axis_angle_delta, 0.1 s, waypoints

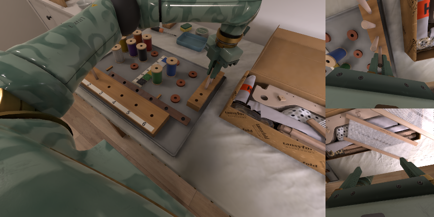R 537 -430 323, 0 0 -100, 0 -100 0, 110. L 608 115 125, 0 2 -100, -49 -87 -2, 11. Base. Head 36 57. Camera 195 41 462, 44 32 -84, 59 -80 0

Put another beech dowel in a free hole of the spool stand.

right position: 0.0 0.0 0.0
left position: 0.0 0.1 3.6; rotation: -0.20 0.12 0.97 0.5; gripper: 0.0
base: 0.0 0.0 0.0
head: -0.3 -0.3
